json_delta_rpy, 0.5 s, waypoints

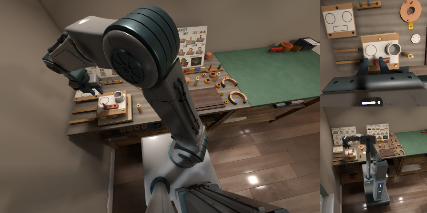R 394 405 1051, 19 0 -98, -1 -100 0, 31. Base. Camera -11 138 1493, 51 -9 -86, -17 -99 0

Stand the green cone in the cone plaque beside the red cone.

{"arm": {"position": {"x": 181.1, "y": 33.8, "z": -53.4}, "rotation": {"roll": -0.1, "pitch": -4.4, "yaw": 0.3}, "grip": 0.32}}
